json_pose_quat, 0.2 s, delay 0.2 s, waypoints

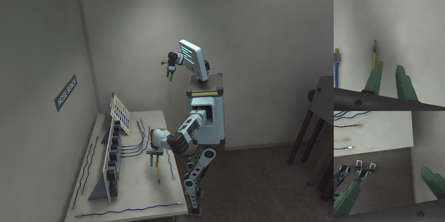R 356 -364 429, 14 7 -99, 44 -90 0, 110. L 282 458 99, -5 50 -86, 100 9 0, 25. Base. Camera -14 1429 1085, 19 -85 -49, -98 -22 1
{"right": {"position": [0.356, -0.364, 0.429], "rotation": [0.017, -0.971, -0.227, -0.074], "gripper": 0.110}, "left": {"position": [0.282, 0.458, 0.099], "rotation": [0.193, -0.650, -0.714, -0.175], "gripper": 0.025}, "base": [0.000, 0.000, 0.000]}

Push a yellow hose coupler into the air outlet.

{"right": {"position": [0.356, -0.365, 0.429]}, "left": {"position": [0.247, 0.478, 0.073], "rotation": [0.210, -0.586, -0.767, -0.157]}}
